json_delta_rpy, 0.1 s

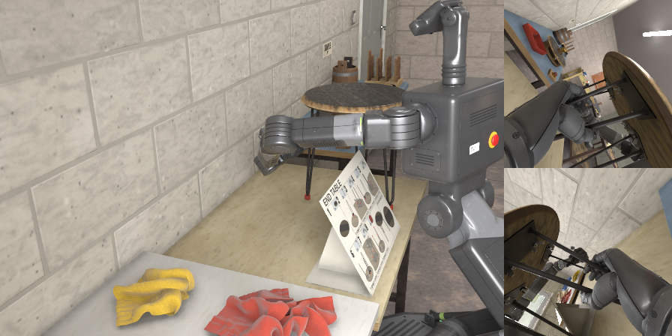R 470 -163 207, -56 81 18, 82 57 -2, 29, tips 10 20 122, 21 69 124, 4 59 121, -12 67 122, -28 92 108. L 476 69 260, -65 -68 34, -71 70 4, 40, tips 11 -8 123, 21 -69 124, 5 -56 121, -12 -58 120, -26 -79 108. Base. Camera -726 1328 818, 73 -58 -37, -63 -77 -4

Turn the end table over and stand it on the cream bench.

{"right": {"thumb": {"thumb_x": -0.5, "thumb_y": -1.4, "thumb_z": 1.0}, "index": {"index_x": 0.0, "index_y": 2.2, "index_z": 0.7}, "middle": {"middle_x": 0.0, "middle_y": 0.7, "middle_z": 1.0}}, "left": {"grip": 0.44, "thumb": {"thumb_x": -0.2, "thumb_y": 2.2, "thumb_z": -0.8}, "little": {"little_x": 0.0, "little_y": -0.9, "little_z": 0.0}}}
